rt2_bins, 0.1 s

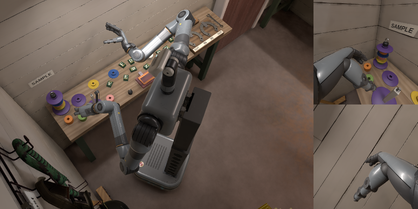R 515 -272 481, 93 33 17, 33 -94 7, 96, tips 17 -13 122, 29 106 123, 6 107 125, -18 107 121. L 526 97 198, 44 -39 -81, -64 -76 1, 78, tips 17 2 124, 28 -92 125, 6 -93 125, -13 -41 67. Base. Camera -88 600 1685, 13 -42 -90, -93 -37 4

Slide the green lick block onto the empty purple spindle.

0 128 128 128 128 128 128 0 128 128 128 128 128 128 128 128 128 128 128 128 135 130 110 127 128 114 61 128 127 128 128 128 128 128 128 128 128 128 128 128 128 128
